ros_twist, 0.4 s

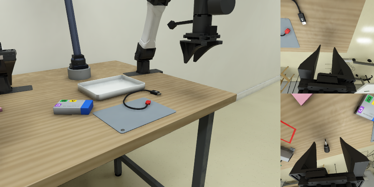R 396 -289 124, 3 2 -100, 1 100 2, 75. L 396 294 124, 3 2 -100, -1 100 2, 40. Camera 949 -218 263, -82 46 -34, 49 87 1

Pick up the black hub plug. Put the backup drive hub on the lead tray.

right_twist: {linear: {x: -0.023, y: 0.179, z: -0.050}, angular: {x: -0.01, y: -0.03, z: 0.84}}
right_gripper: {position: 0.075}
left_twist: {linear: {x: -0.044, y: -0.094, z: -0.053}, angular: {x: 0.07, y: -0.38, z: 0.24}}
left_gripper: {position: 0.040}
